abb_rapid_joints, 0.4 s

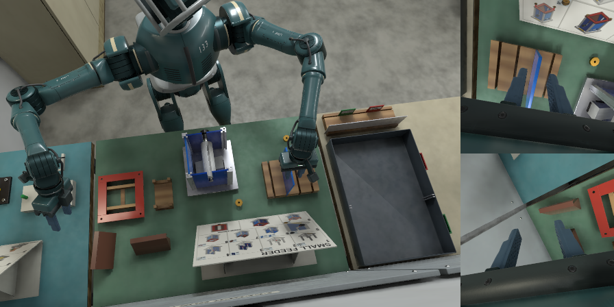R joints 132 74 -112 90 -102 87 -48, 501 -524 284, 44 -28 -85, -75 41 -52, 52. L joints 115 27 -117 66 -67 76 19, 611 195 195, 18 -5 -98, -25 -97 0, 32. Torso joints 404. Base. Camera 821 -115 1209, -33 13 -93, 37 93 0
T_ROB_R: MoveAbsJ [132.0,74.0,-112.1,89.9,-101.7,86.6,-48.2], vmax, fine, tool0;
T_ROB_R: g_MoveTo 52.1;
T_ROB_L: MoveAbsJ [115.1,26.8,-117.4,66.1,-66.9,75.6,18.8], vmax, fine, tool0;
T_ROB_L: g_MoveTo 31.6;
Set_torso [404.3];
Set_base [0.0,0.0,0.0];

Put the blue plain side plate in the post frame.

T_ROB_R: MoveAbsJ [132.1,74.0,-112.0,89.9,-101.7,86.7,-48.2], vmax, fine, tool0;
T_ROB_L: MoveAbsJ [112.5,27.6,-121.0,69.8,-68.0,69.0,21.0], vmax, fine, tool0;
Set_base [0.0,-0.1,0.0];
